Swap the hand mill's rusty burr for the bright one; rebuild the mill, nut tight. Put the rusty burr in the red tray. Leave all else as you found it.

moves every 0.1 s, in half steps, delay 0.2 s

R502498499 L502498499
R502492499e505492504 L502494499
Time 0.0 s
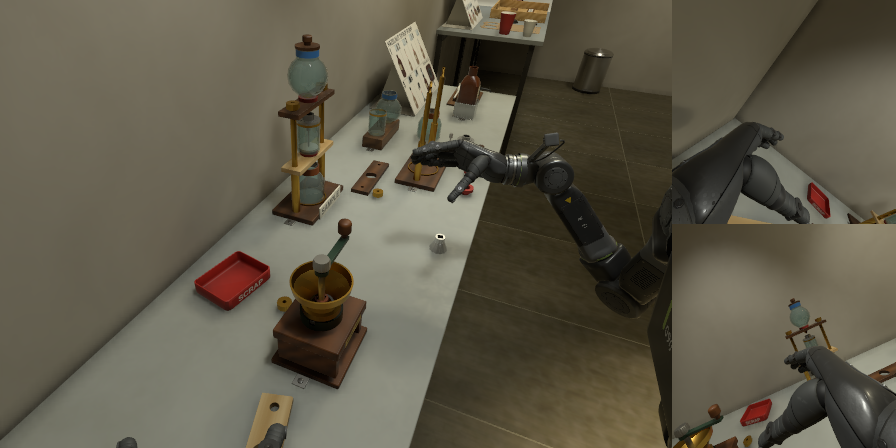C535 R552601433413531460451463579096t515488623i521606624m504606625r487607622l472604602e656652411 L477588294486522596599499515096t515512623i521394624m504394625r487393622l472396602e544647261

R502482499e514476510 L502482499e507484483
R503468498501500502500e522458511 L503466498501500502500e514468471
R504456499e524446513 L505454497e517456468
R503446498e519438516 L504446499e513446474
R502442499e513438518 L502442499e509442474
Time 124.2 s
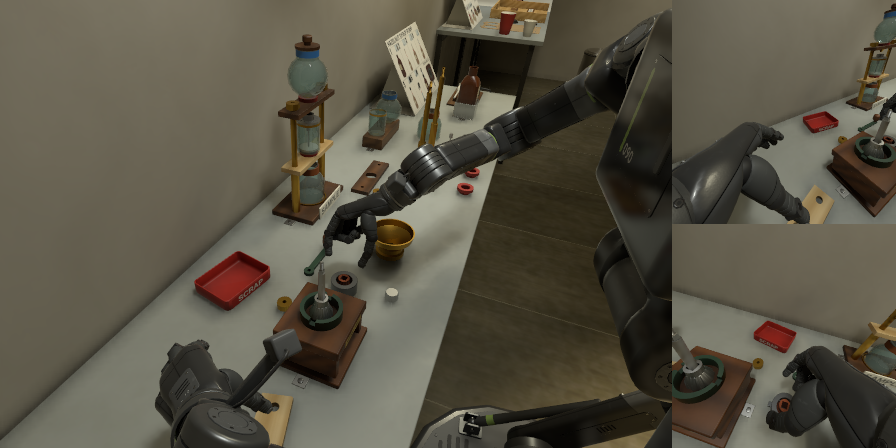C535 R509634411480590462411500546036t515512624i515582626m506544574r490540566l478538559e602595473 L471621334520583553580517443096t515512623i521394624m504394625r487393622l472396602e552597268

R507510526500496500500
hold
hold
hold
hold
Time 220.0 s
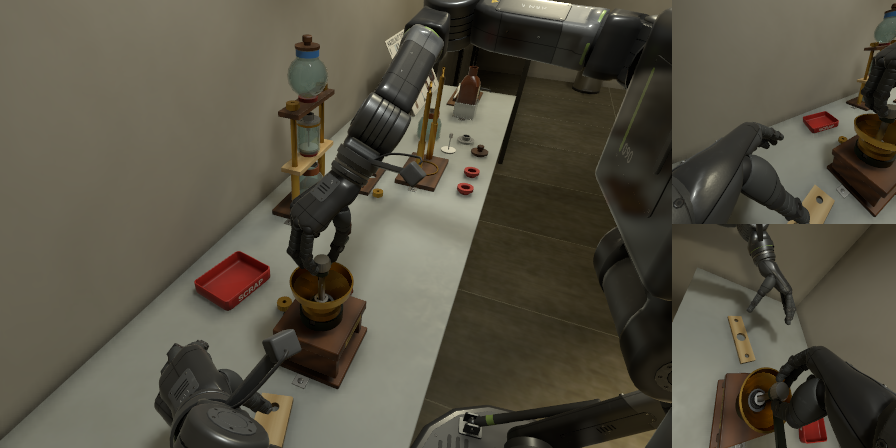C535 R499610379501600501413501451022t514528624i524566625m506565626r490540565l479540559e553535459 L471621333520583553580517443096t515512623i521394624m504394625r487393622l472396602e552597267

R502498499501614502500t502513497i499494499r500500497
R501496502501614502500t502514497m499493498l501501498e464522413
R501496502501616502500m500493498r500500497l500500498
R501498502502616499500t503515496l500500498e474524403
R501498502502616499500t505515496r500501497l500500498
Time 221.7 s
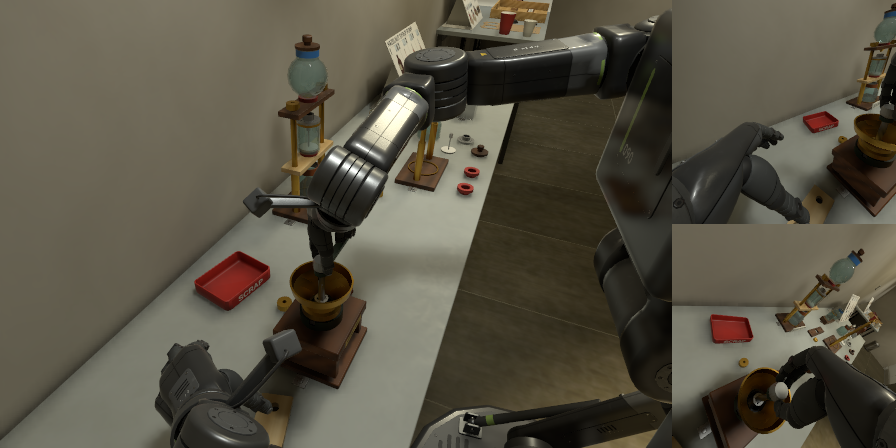C535 R499609379501600500485500599022t510528624i524566625m506564625r490541557l478542551e542553420 L471621334520583553580517443096t515512623i521394624m504394625r487393622l472396602e552597268

Rt503492500i500508500m500509500r500500503l500499501
Rt503493500i500506500r500499503l501498505
Rt503495500i500504500r500499507l500499504
Rl500499503
Ri500501500l500500502
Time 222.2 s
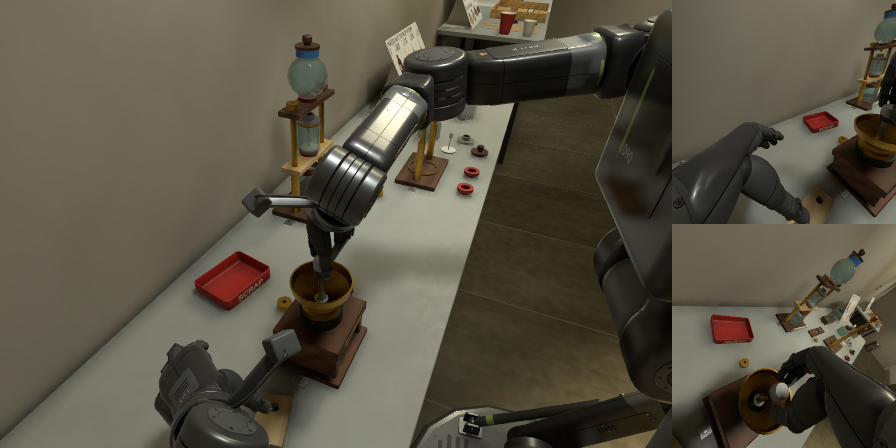C535 R499609379501600500485500599038t513520624i524573625m506573625r490540559l479540554e542553420 L471621334520583553580517443096t515512623i521394624m504394625r487393622l472396602e552597267

Rt501500500r500500502
Rr500500502l500500502
hold
Rl500500502
Rl501499502
hold
R503498501498480501500
R501498502498436501500e501476545
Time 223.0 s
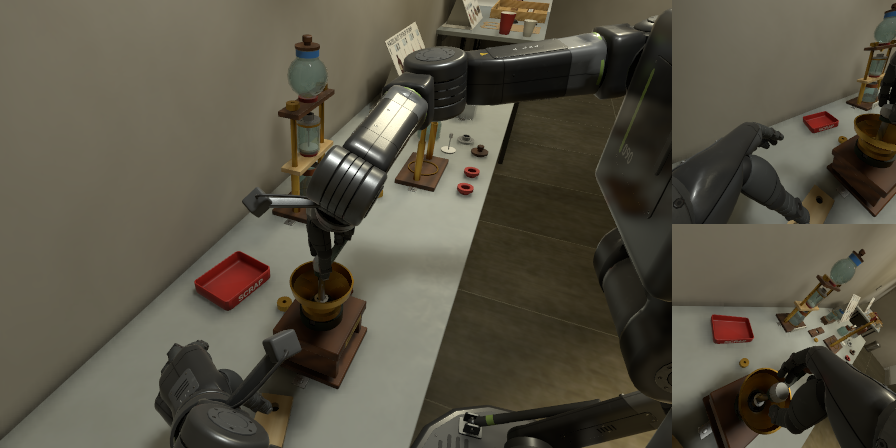C535 R499609379501600500485500599040t515520624i524574625m506574625r490540566l479539559e542553420 L471621334520583553580517443096t515512623i521394624m504394625r487393622l472396602e552597267

R501496502501402502500
R504496503500388500500
R505498502500406500500e513470572
R504496503500450500500
hold
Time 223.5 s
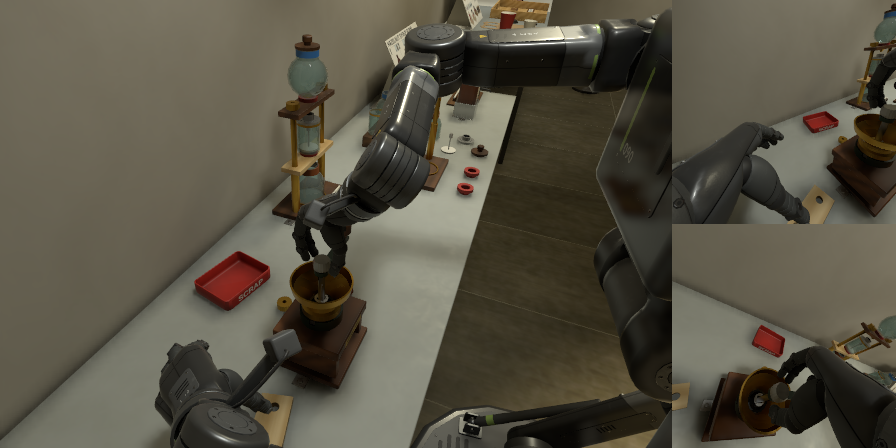C535 R499610379500600500425500566040t515520624i524574625m506574625r490540566l479539560e543548433 L471621334520583553580517443096t515512623i521394624m504394625r487393622l472396602e552597268

hold
R502498499498500501500t500504500i500495500m500495500
hold
Rt500504500i500495500m500495500
Rt500503500i500495500m500495500
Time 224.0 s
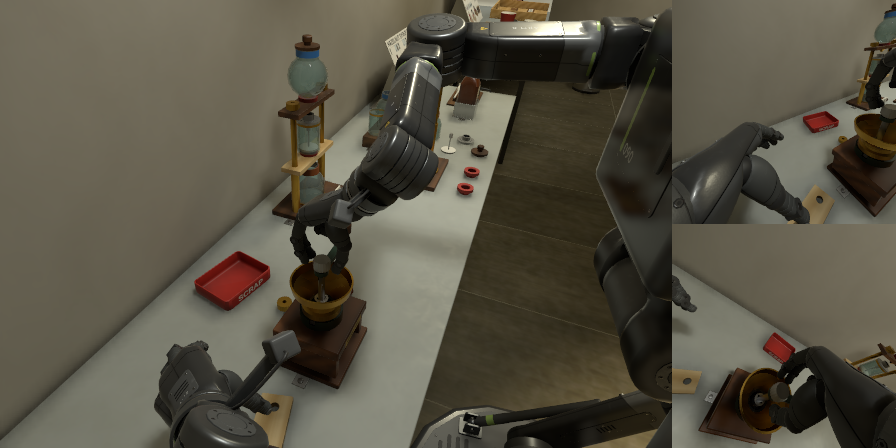C535 R499609378500600500416500555035t515521624i524572625m506572625r490540566l479539560e544545439 L471621333520582553580517443096t515512623i521394624m504394625r487393622l472396602e552596268

Rt500503500i500495500m500495500
Rt500503500i500495500m500495500
Rt500503500i500495500m500495500
Rt500504500i500499500m500499500
Rt501500500i500499500m500498499
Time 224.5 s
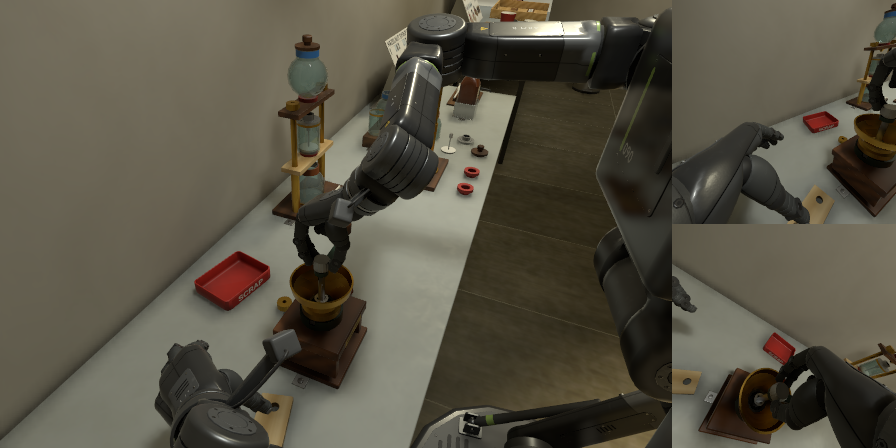C535 R499609379500600500417500555024t515526624i524565626m506565626r490540566l479539560e544545439 L471621334520583553580517443096t515512623i521394624m504394625r487393622l472396602e552596268

Rt501513497i499493498m500493497r500501499l500500499
Rt503526491i498485495m499485494r500500497l500500497
Rt504537484i497480492m499480490l501500497
Rr500500497
Rt504536483i496480492m500480490r500500497l501501497
Rr500500497
Rr500500497l500500498
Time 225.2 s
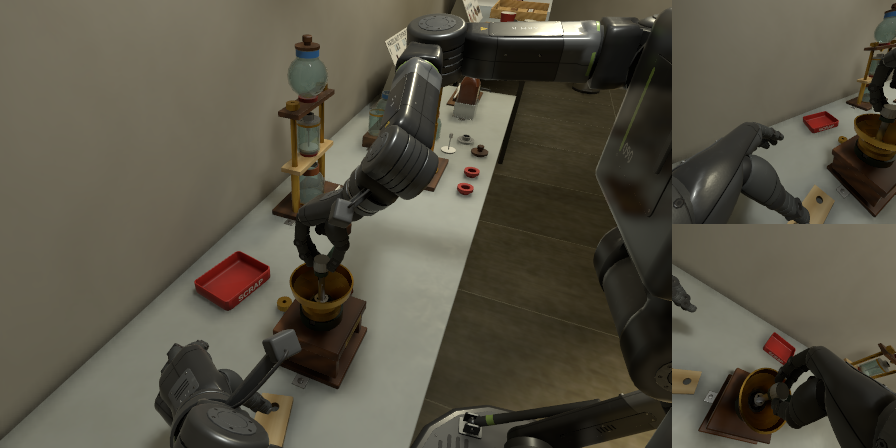C535 R499609379500600500417500555018t515529624i525562625m506562625r490540563l479539557e544545439 L471621334520583553580517443096t515512623i521394624m504394625r487393622l472396602e552596268

Rr500500497l500500498
hold
Rt507537483i496482493r499501498l500501498
hold
Rt509537483m494478489l500501499
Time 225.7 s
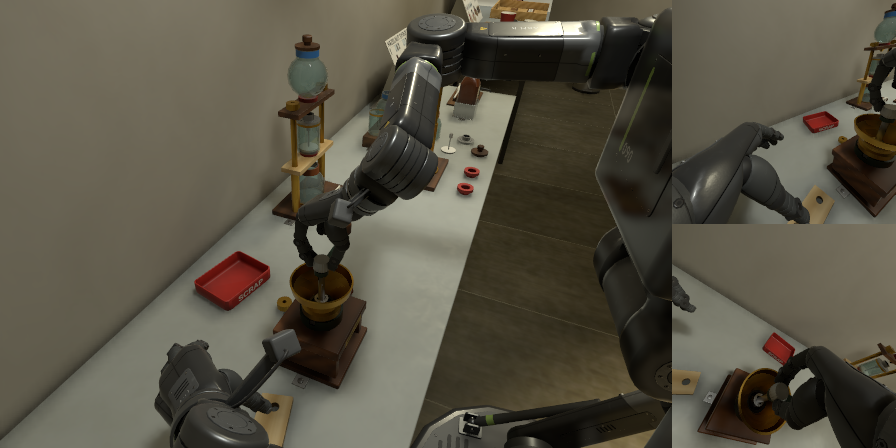C535 R498609379500600500417500555019t513528624i525561625m511563625r491540558l479540553e544545439 L471621334520583553580517443096t515512623i521394624m504394625r487393622l472396602e552596268

Rr500501499l500501499
hold
R503498501500522500500
R503498501500566500500t509538483r500502499l500501500
R502498499500600500500e486528422
R502498499500612500500
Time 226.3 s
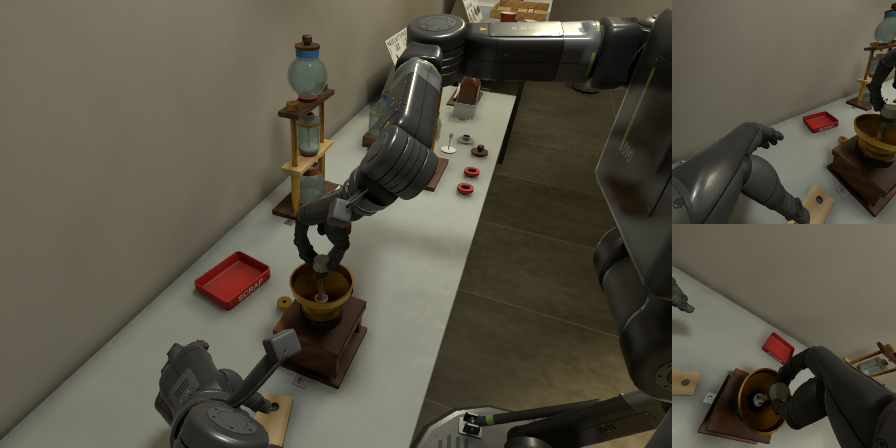C535 R499609379500600500420500560019t514528624i525562625m510563626r490541557l478541551e544545437 L471621334520583553580517443096t515512623i521394624m504394625r487393622l472396602e552596267

R502498499500592500500
R503498501500550500500
R503498501500516500500
Rt512538482m494477488
hold
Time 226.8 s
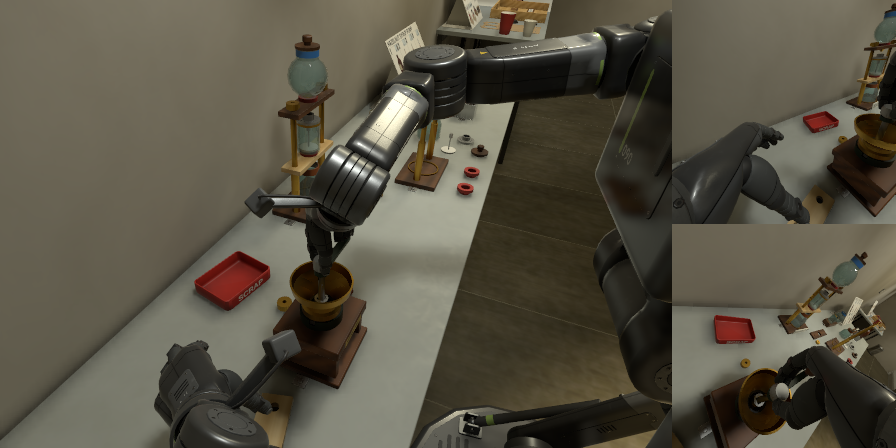C535 R499609379500600500483500599019t513529624i525561625m511563626r490543556l478542551e542553421 L471621333520583553580517443096t515512623i521394624m504394625r487393622l472396602e552597267

Rt507522493i498490497m495485494
Rt500502500i499499500m498499500
Rt499499500i500501500m500501500
Rt500499500i499501500m501501500
Rt501499499i500502499m501501499
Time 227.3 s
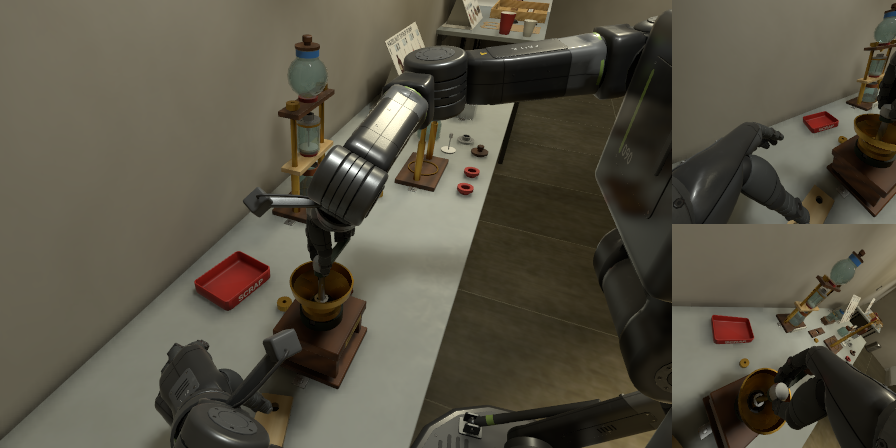C535 R499609379500600500484500599020t513528624i525562625m509564626r490543556l478542551e542553420 L471621334520583553580517443096t515512623i521394624m504394625r487393622l472396602e552597267

Rt501498500i500502500m501502500
Rt501493500i499508500m500508499r500499502l500499501
Rt502492500i500511500m498511499r500498506l501498505
Rt502495500i499508500m497507499r500499505l500499503
Ri499503500m496502500r500499503l501498505
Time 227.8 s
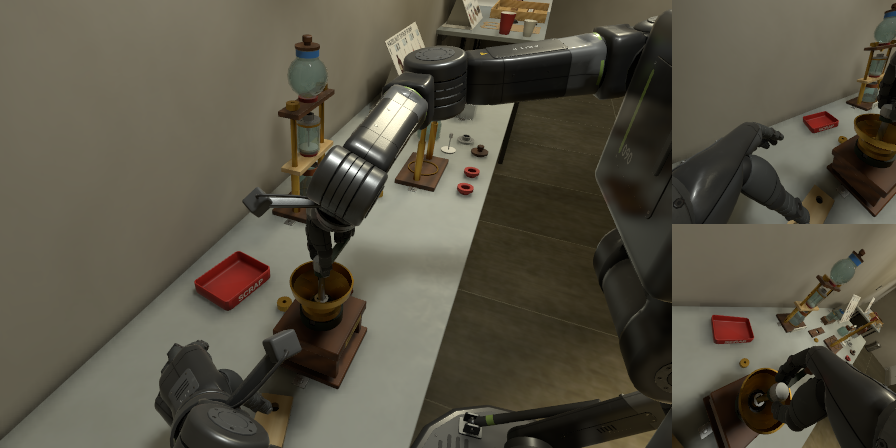C535 R499609379500600500485500599029t513524624i525567625m511568626r490543556l478542551e542553420 L471621334520583553580517443096t515512623i521394624m504394625r487393622l472396602e552597267

Rr500500502l500499504
Rr500500502
Rr500500502l500500502
Rr500500502
Rr500500502l501500501
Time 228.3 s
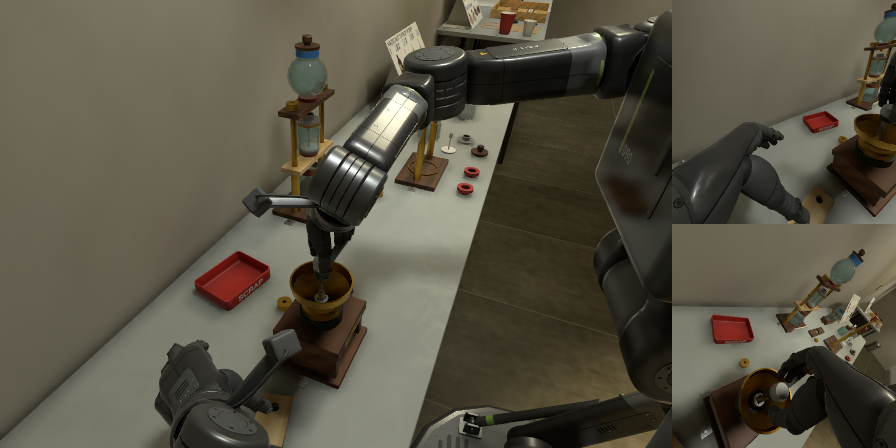C535 R499609379500600500485500599041t515519624i524574625m506575625r490541563l478539558e542553420 L471621334520583553580517443096t515512623i521394624m504394625r487393622l472396602e552597267

R503498501498480501500
R501498502498436501500r500499501e501478545
R502496504500400500500r500499501
R504496503500386500500e511460587
R505498502500406500500
R503498501500452500500
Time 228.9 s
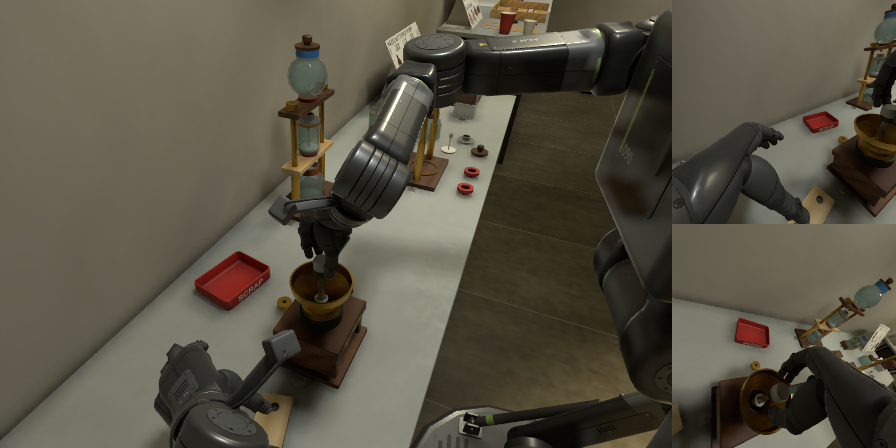C535 R498609379500600500448500585041t515519624i524574625m506575625r490540565l479539559e542549429 L471621333520583553580517443096t515512623i521394624m504394625r487393622l472396602e552597267

R502498499
hold
Rt500504500i500495500m500495500
hold
Rt500504500i500495500m500495500
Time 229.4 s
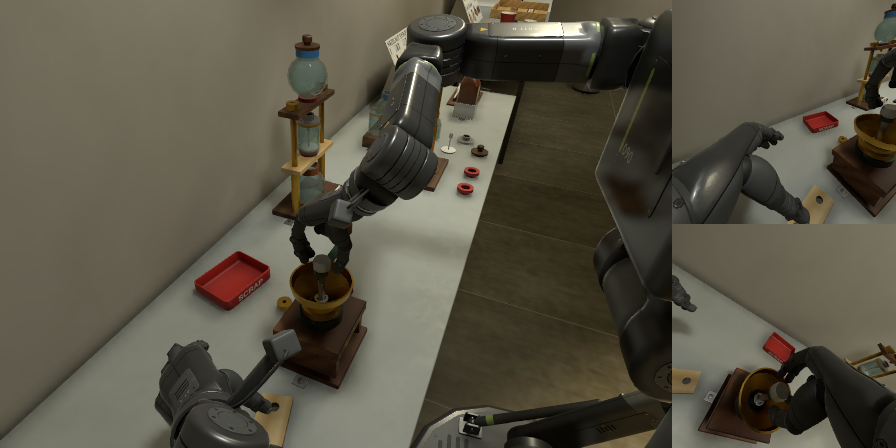C535 R499609378501600500417500555041t515519624i524574625m506575625r490540566l479539560e544545438 L471621333520583553580517443096t515512623i521394624m504394625r487393622l472396602e552597267

Rt500503500i500495500m500495500
Rt500503500i500495500m500495500
Rt500503500i500495500m500495500
Rt500503500i500495500m500495500
Rt500503500i500499500m500495500
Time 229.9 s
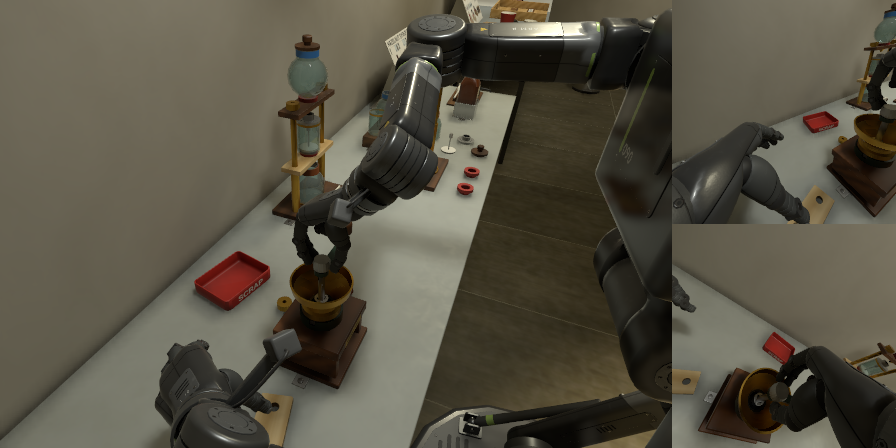C535 R499609379500600500417500556027t515524624i524566625m506567625r490540566l479539560e544545439 L471621334520583553580517443096t515512623i521394624m504394625r487393622l472396602e552597267

Rt500503501m500501500
Rt500505499i499496499m500497499
Rt501519494i498488496m499490495r500501498l500500498
Rt503532487i497481493m499482492r500500497
Rt504533486i497480493m499482492l501500497
Rt502525491i498485495m500487494r500500497
Rt502524491i498486495r500500497l501501498
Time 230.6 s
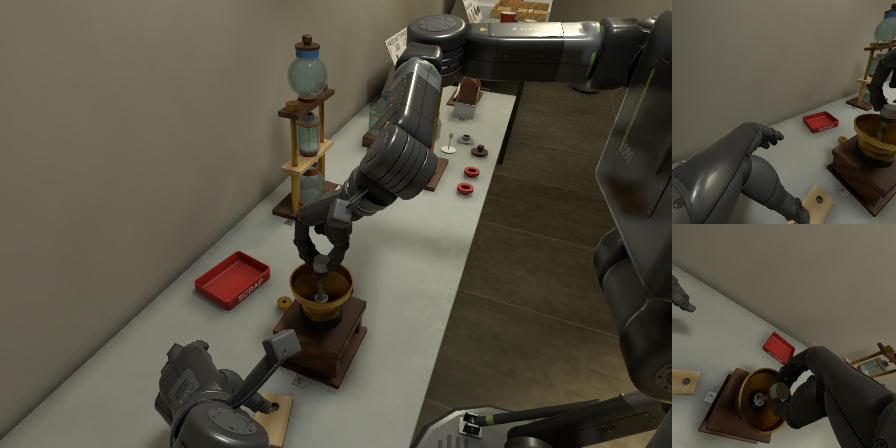C535 R499609379500600500417500556019t515529624i524563625m506563625r490540563l479539558e544545438 L471621334520583553580517443096t515512623i521394624m504394625r487393622l472396602e552597267

Rr500500497l500500498
Rt503528489i497484494m499486493r500500497l500500498
Rt503532486i496482493m499484492l500500498
Rt504535484i496481492m499482491r500501497l500501498
Rt503529488i497484494m499485493l500501498
Rt502524491i498486495m499488494r499501498l500501498
Rr499501499
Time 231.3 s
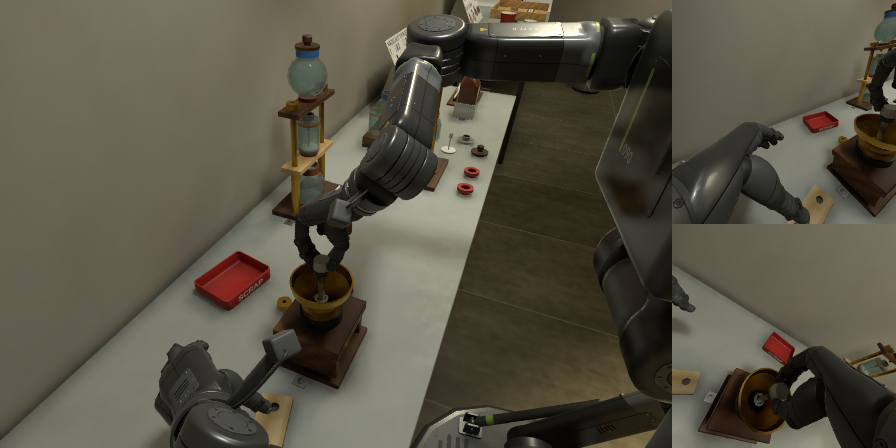C535 R499609379500600500417500556019t516529624i523562625m506563625r491540558l479540553e544545438 L471621334520583553580517443096t515512623i521394624m504394625r487393622l472396602e552597267

Rm500488495l500501499
R504498503500520500500
R503498501500564500500r500502499
R501498502500600500500t502526490i497485494m499487494e486530417
R504498503500614500500t506530488i497484494m499484493
R506498503500594500500t510533486i497483493m499481491
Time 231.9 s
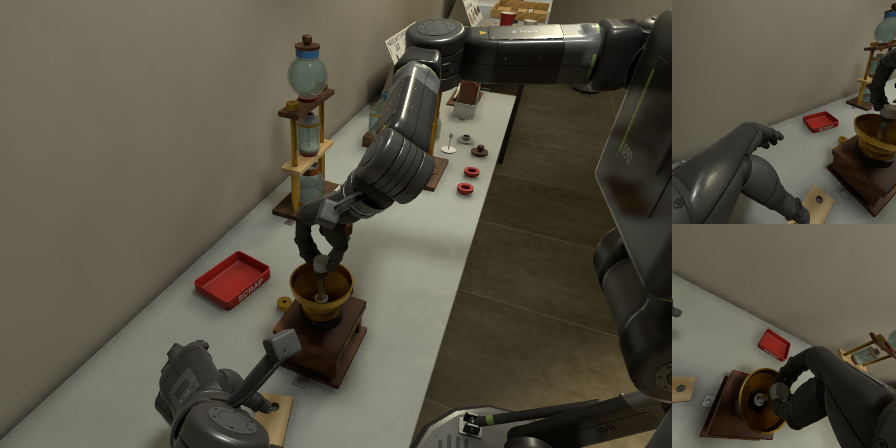C535 R498609379500600500429500571019t513529623i524562625m506563625r490542556l478542551e543547434 L471621334520583553580517443096t515512623i521394624m504394625r487393622l472396602e552597267

R508498503500550500500t513534485m499480490
Rt515534485
R508496503500502500500t516534485
hold
Rt510520494i497491497m498488495
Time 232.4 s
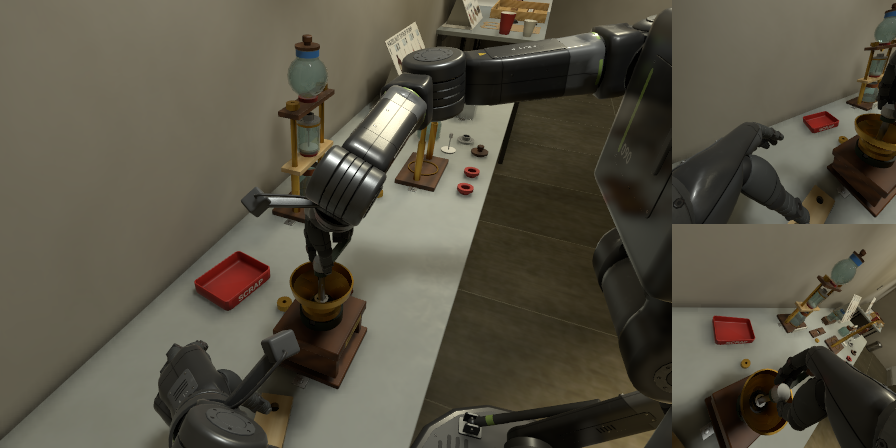C535 R498609379500600500485500599017t507530623i525559624m508564625r490543556l478542551e542553421 L470621334520583553580517443096t515512623i521394624m504394625r487393622l472396602e552597267

Rt500502500i500499500m500499500
Rt500499500i500501500m500501500
Rt500499500i500501500m501501500
Rt500499499i499501499m500502499
Rt500498499i499501499
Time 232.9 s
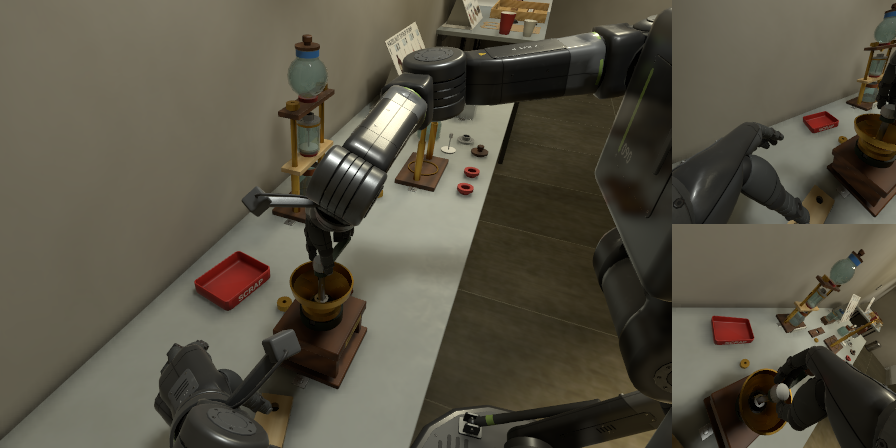C535 R498609379500600500485500599021t507528623i526562625m507566626r490543556l478542551e542553420 L471621334520583553580517443096t515512623i521394624m504394625r487393622l472396602e552597267

Rt503493501i500508500m500507500r500499502l500499501
Rt505492501i500512500m499508500r500498506l501498505
Rt506494501i499510500r500499504l500499504
Rt505497501i498504500r500497504l500499502
Rr500498504l501498503
